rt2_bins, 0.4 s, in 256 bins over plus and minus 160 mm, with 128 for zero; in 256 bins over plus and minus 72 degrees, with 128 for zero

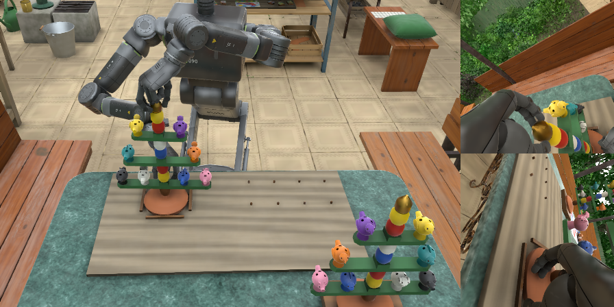R 509 -62 46, 49 -15 -86, 33 95 2, 40, tips 14 19 124, 23 74 125, 6 74 125, -10 40 66, -21 39 60. L 583 -31 383, 0 1 -100, -55 83 1, 28, tips 15 -25 125, 24 -69 125, 6 -67 125, -9 -40 59, -21 -40 54. Base. Camera 1520 296 999, -77 -10 -63, -14 99 2

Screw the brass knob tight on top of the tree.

0 128 128 128 128 128 128 133 128 128 128 128 128 128 128 128 128 128 128 128 128 128 128 128 128 128 128 128 206 162 128 132 128 128 126 128 128 125 128 128 128 130 128 128 129 128 128 128
